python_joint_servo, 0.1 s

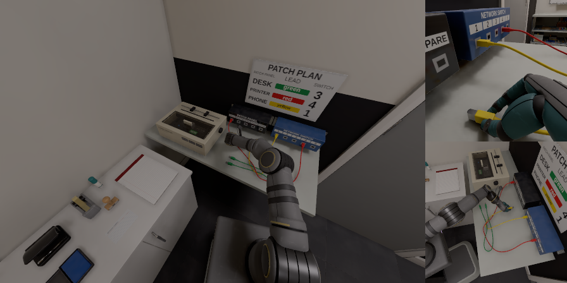R joints -1 74 37 63 81 -79 5, 653 54 16, 70 -15 -69, -25 -97 -4, 1, tips 13 28 104, 13 47 105, 6 36 54. Torso joints 523. Base. Camera 17 176 693, 65 14 -75, 21 -98 0
arm.servo_j([-0.016, 1.283, 0.652, 1.100, 1.415, -1.379, 0.089])
arm.gripper.move(0.001)
arm.move_thumb(0.013, 0.028, 0.104)
arm.move_index(0.013, 0.047, 0.105)
arm.move_middle(0.006, 0.036, 0.054)
torso.move(0.523)
base.move(0.000, 0.000, 0.000)

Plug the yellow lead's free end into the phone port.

arm.servo_j([0.128, 1.141, 0.766, 1.269, 1.475, -1.279, 0.155])
arm.gripper.move(0.000)
arm.move_thumb(0.014, 0.041, 0.099)
arm.move_index(0.015, 0.034, 0.100)
arm.move_middle(0.006, 0.037, 0.053)
